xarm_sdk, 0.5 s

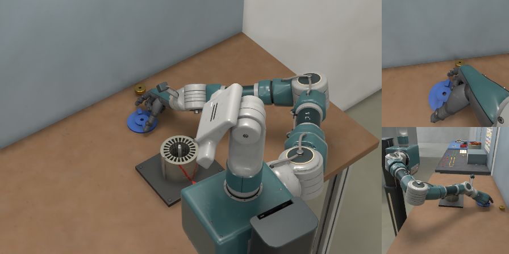R 648 -34 29, 15 66 -74, 97 -23 0, 72, tips 16 -12 123, 15 106 123, 6 43 74, -10 40 66, -21 40 59. Base. Camera -609 477 1420, 60 -32 -73, -49 -87 -1
arm.set_servo_cartesian([647.5, -34.4, 29.0, -179.8, -42.5, 76.8])
arm.set_gripper_position(634)
arm.move_thumb(15.6, -12.0, 123.1)
arm.move_index(14.9, 105.7, 123.4)
arm.move_middle(6.1, 43.4, 74.1)
arm.move_ring(-9.9, 40.3, 65.8)
arm.move_little(-21.1, 39.6, 59.0)
base.move(0.0, 0.0, 0.0)

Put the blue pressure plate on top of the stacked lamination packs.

arm.set_servo_cartesian([648.5, -34.3, 17.4, -179.9, -42.5, 76.9])
arm.set_gripper_position(543)
arm.move_thumb(14.6, -4.5, 124.1)
arm.move_index(14.9, 96.2, 125.4)
arm.move_middle(6.1, 43.4, 73.8)
arm.move_ring(-9.9, 40.4, 65.7)
arm.move_little(-21.6, 39.6, 58.4)
base.move(-0.1, -0.2, 0.0)
